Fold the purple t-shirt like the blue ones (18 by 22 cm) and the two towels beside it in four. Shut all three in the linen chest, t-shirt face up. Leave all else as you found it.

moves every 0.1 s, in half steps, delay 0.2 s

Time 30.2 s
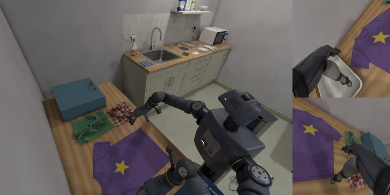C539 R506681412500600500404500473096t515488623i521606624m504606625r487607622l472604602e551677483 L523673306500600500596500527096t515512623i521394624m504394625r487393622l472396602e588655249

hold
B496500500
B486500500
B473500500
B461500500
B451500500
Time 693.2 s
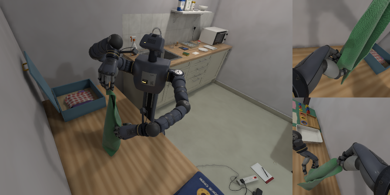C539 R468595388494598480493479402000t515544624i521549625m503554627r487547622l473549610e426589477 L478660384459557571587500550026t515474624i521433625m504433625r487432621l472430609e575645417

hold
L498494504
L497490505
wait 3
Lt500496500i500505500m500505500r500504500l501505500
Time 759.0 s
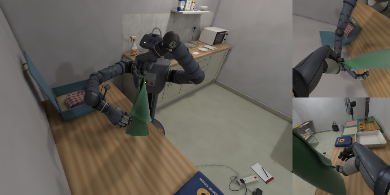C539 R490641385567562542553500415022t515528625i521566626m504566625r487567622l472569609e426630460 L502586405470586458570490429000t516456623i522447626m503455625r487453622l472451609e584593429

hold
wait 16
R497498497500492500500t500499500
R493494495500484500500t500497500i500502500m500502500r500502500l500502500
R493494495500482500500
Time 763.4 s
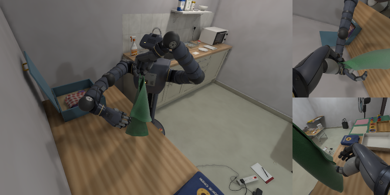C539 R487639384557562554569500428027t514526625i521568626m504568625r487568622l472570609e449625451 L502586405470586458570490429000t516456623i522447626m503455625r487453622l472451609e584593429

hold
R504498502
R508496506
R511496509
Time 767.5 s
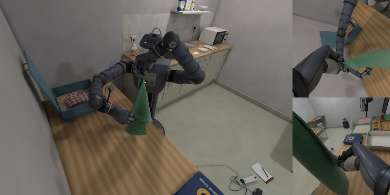C539 R496643391557562554569500428000t514541625i522551626m505551625r487547621l473549610e432630457 L502586405470586458570490429000t515456623i522447626m503455625r487453622l472451609e584593429

Ri496474486
hold
hold
R496500498498502501500 L500498500498498501500
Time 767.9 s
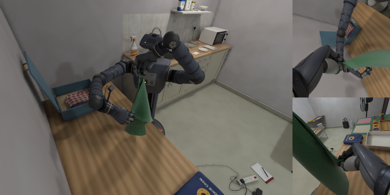C539 R496643391557562554569500428000t514542624i522551626m503551625r487547621l473549610e432630457 L502586405470586458570490429000t515456623i522447626m503455625r487453622l472451609e584593429

R489500494498504501500 L502500499500494503500
R482498492497510503500 L502500499501488502500
R477496488497514505500 L502502496501482502500
R474496488497514505500 L502502496501480504500
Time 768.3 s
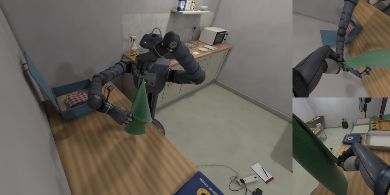C539 R494643390558563552567500426000t514542624i522551626m502550625r487547621l473549610e432630457 L502586405471586457572491432000t516456623i522447626m503455625r487453622l472451609e585593429

R474494488495516504500 L505500496501480504500
R474494491497516505500 L503500495503480503500
R472494492497516505500 L503502495503480503500
R474496494495516504500 L503502495501480504500
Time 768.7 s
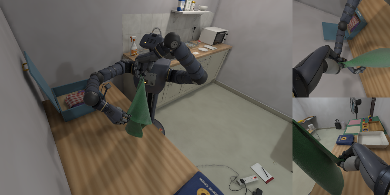C539 R488641387561567543557500418000t514542624i522551626m503550625r487547621l473549610e425629461 L503587404476586454583493445000t516456623i522447626m503455625r487453622l472451609e588593429

R475494495495514504500 L503502495501480504500
R476492497497514505500 L505502493503480503500
R477492498498514507500 L505500493504480505500e515494508
R477492501498514507500 L503500492502480506500
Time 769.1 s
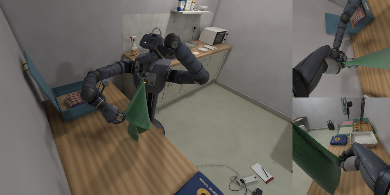C539 R483641385563570534548500412000t514542624i522551626m503550625r487547621l473549610e421628464 L504588402481586452590496457000t516456623i522447626m503455625r487453622l472451609e591594429

R476490503498514507500e477480522 L503502492501480504500
R474488504497514508500 L505502490503480503500
R474488507497514508500 L505502490503480503500
R474488507498514507500 L505504490503480503500
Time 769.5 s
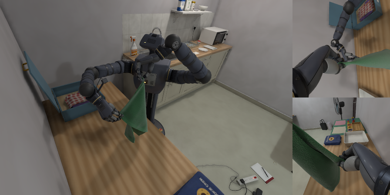C539 R477639385563573526538501408000t514542624i522551626m503550625r487547621l473549610e416625468 L505588400485586451596500471000t516456623i522447627m503455625r487453622l472451609e594593431

R474486509498514507500 L506502489503480503500
R474484512498514507500 L506502489501480504500
R474486512498514507500 L506502489502480506500
R476486512498512507500 L506502489503482503500
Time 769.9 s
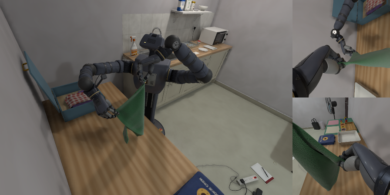C539 R471636387561577518528501404000t514542624i522551626m503550625r487547621l473549610e411621473 L506589398491587452599503486000t516456623i522447627m503455625r487453622l472451609e596592431

R479488513497510505500 L505502490503484503500
R482490510498508504500 L505502493501488502500
R488492508500506503500 L503500495501492502500
R494496505 L503498497500494500500
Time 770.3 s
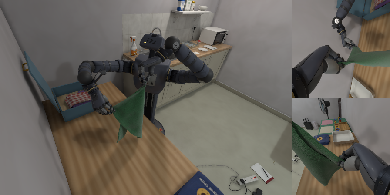C539 R466633389559580511519500402000t514542624i522551626m503550625r487547621l473549610e407618479 L507590395494588452600506499000t516456623i522447627m503455625r487453622l472451609e597592432

hold
L500500500500500500500
L500500500
hold
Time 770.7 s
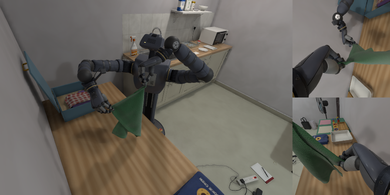C539 R465632390558581510517500402000t514542624i522551626m503550625r487547621l473549610e406617481 L508590395496588452600506503000t516456623i522447627m503455625r487453622l472451609e597591432

hold
hold
hold
hold
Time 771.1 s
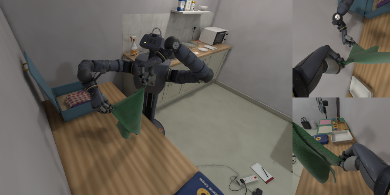C539 R465632390558581510517500402000t514542624i522551626m503550625r487547621l473549610e406617481 L508590395496588452600506502000t516456623i522447627m503455625r487453622l472451609e597592432

hold
hold
hold
hold
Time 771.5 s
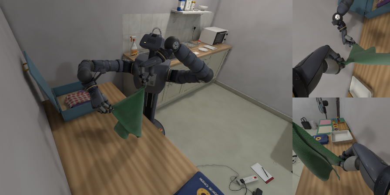C539 R465632390558581510517500402000t514542624i522551626m503550625r487547621l473549610e406617481 L508590395496588452600506502000t516456623i522447627m503455625r487453622l472451609e597592432

hold
R500500500
hold
hold
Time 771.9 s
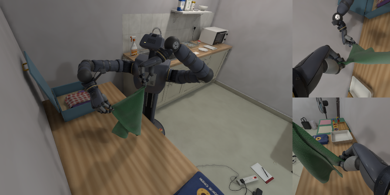C539 R465632390558581510517500402000t514542624i522551626m503550625r487547621l473549610e406617481 L508590395496588452600506502000t516456623i522447627m503455625r487453622l472451609e597592432

hold
hold
hold
hold
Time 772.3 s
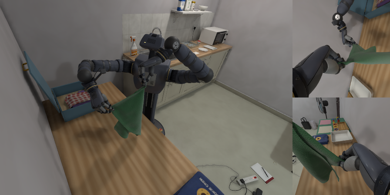C539 R465632390558581510517500402000t514542624i522551626m503550625r487547621l473549610e406617481 L508590395496588452600506502000t516456623i522447627m503455625r487453622l472451609e597592432

hold
hold
hold
hold
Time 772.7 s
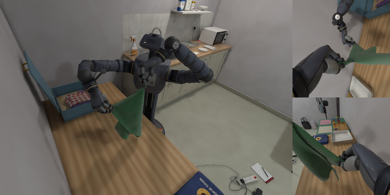C539 R465632390558581510517500402000t514542624i522551626m503550625r487547621l473549610e406617481 L508590395496588452600506502000t516456623i522447627m503455625r487453622l472451609e597592432

hold
hold
hold
hold
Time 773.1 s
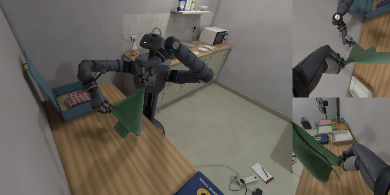C539 R465632390558581510517500402000t514542624i522551626m503550625r487547621l473549610e406617481 L508590395496588452600506502000t516456623i522447627m503455625r487453622l472451609e597592432

hold
hold
hold
hold
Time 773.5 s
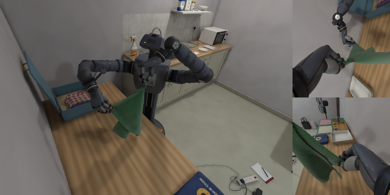C539 R465632390558581510517500402000t514542624i522551626m503550625r487547621l473549610e406617481 L508590395496588452600506502000t516456623i522447627m503455625r487453622l472451609e597592432

hold
hold
hold
hold
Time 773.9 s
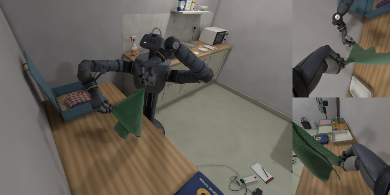C539 R465632390558581510517500402000t514542624i522551626m503550625r487547621l473549610e406617481 L508590395496588452600506502000t516456623i522447627m503455625r487453622l472451609e597592432

hold
hold
hold
hold
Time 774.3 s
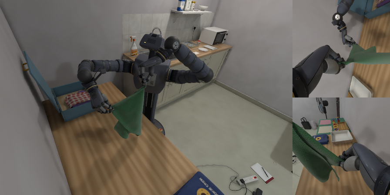C539 R465632390558581510517500402000t514542624i522551626m503550625r487547621l473549610e406617481 L508590395496588452600506502000t516456623i522447627m503455625r487453622l472451609e597592432

hold
hold
hold
hold
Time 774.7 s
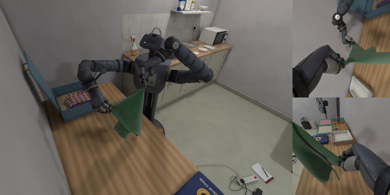C539 R465632390558581510517500402000t514542624i522551626m503550625r487547621l473549610e406617481 L508590395496588452600506502000t516456623i522447627m503455625r487453622l472451609e597592432

hold
hold
hold
hold
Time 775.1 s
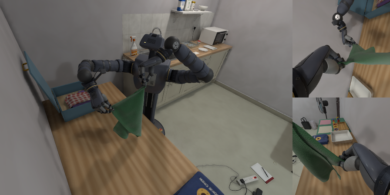C539 R465632390558581510517500402000t514542624i522551626m503550625r487547621l473549610e406617481 L508590395496588452600506502000t516456623i522447627m503455625r487453622l472451609e597592432

hold
hold
hold
hold
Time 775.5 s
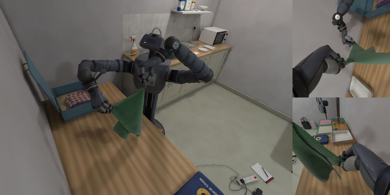C539 R465632390558581510517500402000t514542624i522551626m503550625r487547621l473549610e406617481 L508590395496588452600506502000t516456623i522447627m503455625r487453622l472451609e597592432

hold
hold
hold
R496490501498502501500 L507502499503500500500
R494480502 L513504497506498500500
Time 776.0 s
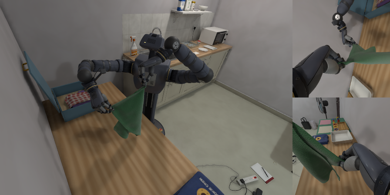C539 R465632390558581510517500402000t514542624i522551626m503550625r487547621l473549610e406617481 L508590395496588452600506502000t516456623i522447627m503455625r487453622l472451609e597592432

R491470502500502503500e504476505 L519508494508498501500e513502502
R490462504501504504500 L522510492508498501500
R490456504500504506500 L525514489511498501500
R490456504498504504500 L522518489513498500500
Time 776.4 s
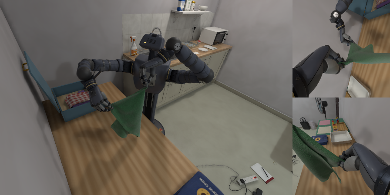C539 R464629390557582509516500401000t514542624i522551626m503550625r487547621l473549610e406614481 L510591394496590456600506503000t516456623i522447627m503455625r487453622l472451609e599592432

R491456502498506504500 L519520486513498500500
R491456502500506506500 L517524486514498501500
R494458502500504506500 L517526486517498501500
R500460503498504504500 L514528485518496500500
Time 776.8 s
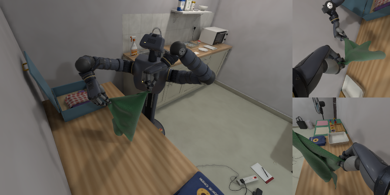C539 R461618391554584506512500401000t514542624i522552626m503550625r487547621l473549610e408608482 L515596391496594465600506506000t516456623i522447627m503455625r487453622l472451609e602596431

R501464502500504503500 L508530482520494501500
R501466502500504503500 L506532482520494501500
R503468500501504504500 L504534480521494500500
R506468500501504504500e517472501 L503536479523494502500
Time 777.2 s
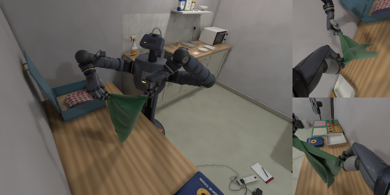C539 R461609391552586504509500400000t514542624i522552626m503550625r487547621l473549610e411603481 L517603388496598479599506510000t516456623i522447627m503455625r487453622l472451609e602600429

R507470502500504503500 L501536480521494503500
R507470502498504504500 L500538482520492501500
R505474503498504504500 L497538484521492500500e491514492
R505478503500504503500i496473486 L494538487521494500500e488514492
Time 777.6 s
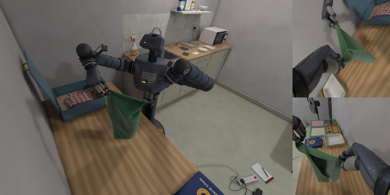C539 R462604391549587503506500400000t514542624i522552626m503550625r487547621l473549610e414599481 L518610385495600493599506514000t516456623i522447627m503455625r487453622l472451609e600604427

R504482502500504503500 L492536488520494501500e489518491
R506484500500504503500 L494536490521492503500e492520491
R507484502 L493536492521492503500e496522493
R508484503500502503500 L490536495521492503500e491520489
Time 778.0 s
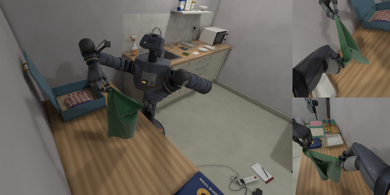C539 R464599391547589501503500400000t514543624i522552626m503550625r487547621l473549610e417595481 L516619382493599511598504521000t516456623i522446627m503455625r487453622l472451609e597608424

R510484505 L487534498520492504500
R511486504498504501500 L487536500520492504500
R510486502498504501500 L487534500520492501500
R510488502500502503500 L484534500520492501500
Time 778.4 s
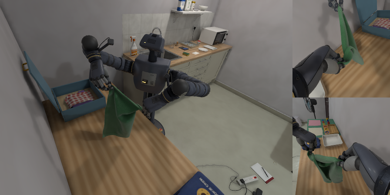C539 R467596392545589501501500400000t514543624i522552626m503550625r487547621l473549610e419593481 L513626382489596526596504528000t516456623i522446627m503455625r487453622l472451609e596613422

R508490503500502503500 L483536502521492503500
R505490503 L483536502520492504500
R503492503498502501500 L480536501520492504500
R501494502 L479536503520490504500
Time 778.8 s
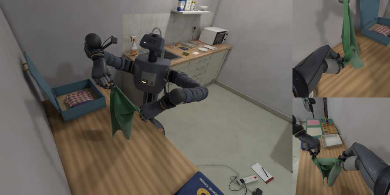C539 R469595392543590500499500400000t514543624i522552626m503550625r487547621l473549610e420591481 L510632382485591538594502533000t516456623i522446627m503455625r487453622l472451609e594617421

R498494501500502500500 L477536504517488504500
R498494501 L476536505515486505500e506518498
L472536508514486507500
L471536509514488507500
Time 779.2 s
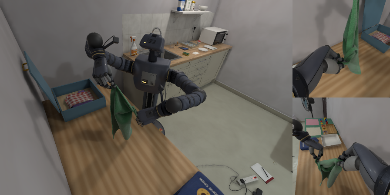C539 R469594392542591499498500400000t514543624i522552626m503550625r487547621l473549610e421590481 L505638383478584549591500540000t516456623i522447627m503455625r487453622l472451609e593622419

L472532508512488505500
L475528508510490505500
R498494501 L481522506505492503500
L487514506504494502500
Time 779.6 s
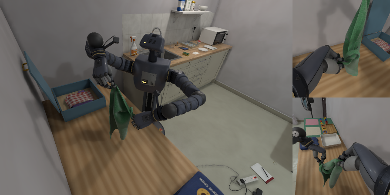C539 R469594392542591499498500400000t514543624i522552626m503550625r487547621l473549610e421590481 L498645385468577556587500550000t516456623i522447627m503455625r487453622l472451609e594628419

L493504504
hold
hold
hold
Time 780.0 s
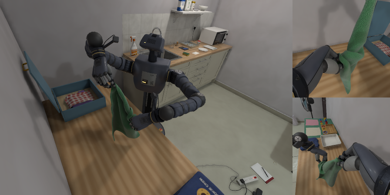C539 R469594392542591499498500400000t514543624i522552626m503550625r487547621l473549610e421590481 L495648386465575557585500553000t516456623i522447627m503455625r487453622l472451609e594629419

hold
hold
hold
hold
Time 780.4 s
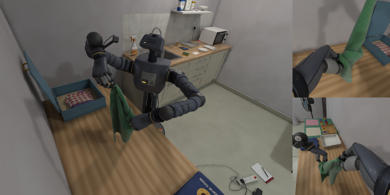C539 R469594392542591499498500400000t514543624i522552626m503550625r487547621l473549610e421590481 L495648386465575556585500553000t516456623i522447627m503455625r487453622l472451609e594629419

hold
hold
hold
hold
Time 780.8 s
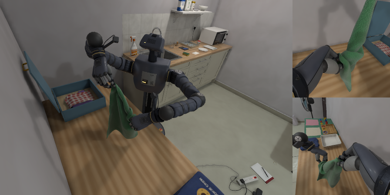C539 R469594392542591499498500400000t514543624i522552626m503550625r487547621l473549610e421590481 L495648386465575556585500553000t516456623i522447627m503455625r487453622l472451609e594629419

hold
hold
hold
hold
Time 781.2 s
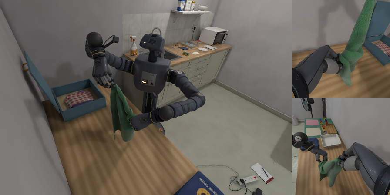C539 R469594392542591499498500400000t514543624i522552626m503550625r487547621l473549610e421590481 L495648386465575556585500553000t516456623i522447627m503455625r487453622l472451609e594629419

hold
hold
hold
hold
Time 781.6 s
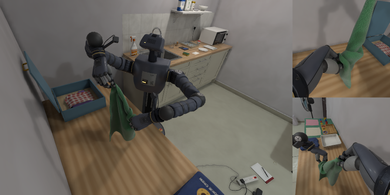C539 R469594392542591499498500400000t514543624i522552626m503550625r487547621l473549610e421590481 L495648386465575556585500553000t516456623i522447627m503455625r487453622l472451609e594629419

hold
hold
hold
hold
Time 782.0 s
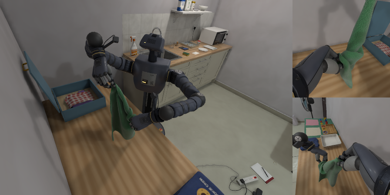C539 R469594392542591499498500400000t514543624i522552626m503550625r487547621l473549610e421590481 L495648386465575556585500553000t516456623i522447627m503455625r487453622l472451609e594629419

hold
hold
hold
hold
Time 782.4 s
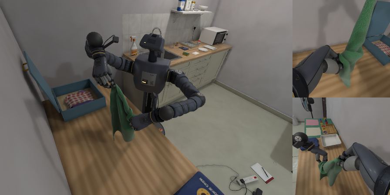C539 R469594392542591499498500400000t514543624i522552626m503550625r487547621l473549610e421590481 L495648386465575556585500553000t516456623i522447627m503455625r487453622l472451609e594629419

hold
hold
hold
hold
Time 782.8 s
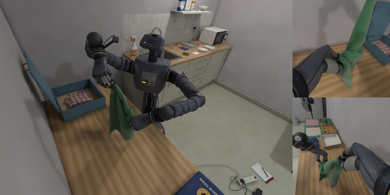C539 R469594392542591499498500400000t514543624i522552626m503550625r487547621l473549610e421590481 L495648386465575556585500553000t516456623i522447627m503455625r487453622l472451609e594629419

hold
hold
hold
hold
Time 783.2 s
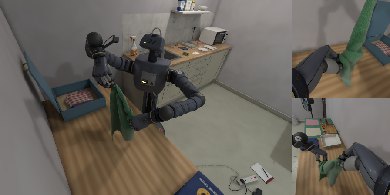C539 R469594392542591499498500400000t514543624i522552626m503550625r487547621l473549610e421590481 L495648386465575556585500553000t516456623i522447627m503455625r487453622l472451609e594629419

hold
hold
hold
hold
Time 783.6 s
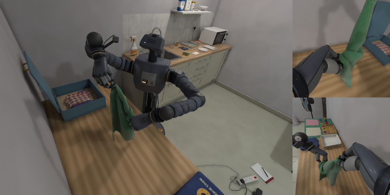C539 R469594392542591499498500400000t514543624i522552626m503550625r487547621l473549610e421590481 L495648386465575556585500553000t516456623i522447627m503455625r487453622l472451609e594629419

hold
hold
hold
hold
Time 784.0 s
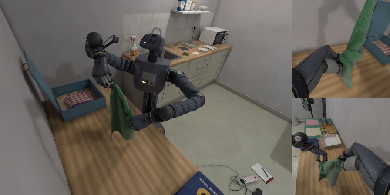C539 R469594392542591499498500400000t514543624i522552626m503550625r487547621l473549610e421590481 L495648386465575556585500553000t516456623i522447627m503455625r487453622l472451609e594629419

hold
hold
hold
hold
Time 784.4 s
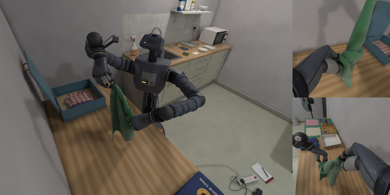C539 R469594392542591499498500400000t514543624i522552626m503550625r487547621l473549610e421590481 L495648386465575556585500553000t516456623i522447627m503455625r487453622l472451609e594629419

hold
hold
hold
hold
